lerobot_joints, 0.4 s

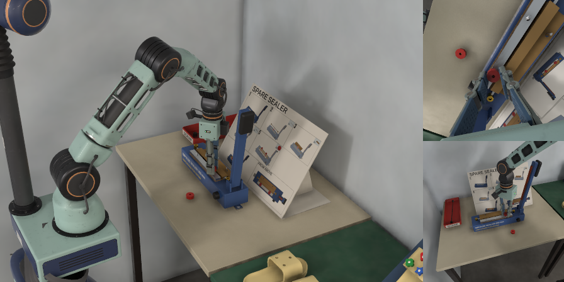R joints 3 39 28 96 -23 51 82, 529 157 892, 0 0 -100, 74 67 0, 25. Torso joints 332. Camera -348 -1347 1979, 44 75 -50, 87 -50 0
{"j1.pos": 3.0, "j2.pos": 38.9, "j3.pos": 28.3, "j4.pos": 95.9, "j5.pos": -22.7, "j6.pos": 50.6, "j7.pos": 82.5, "grip.pos": 18, "t1.pos": 332.4}

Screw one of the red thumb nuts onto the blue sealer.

{"j1.pos": -5.7, "j2.pos": 36.8, "j3.pos": 16.3, "j4.pos": 96.1, "j5.pos": -13.2, "j6.pos": 48.8, "j7.pos": 125.5, "grip.pos": 0, "t1.pos": 331.2}
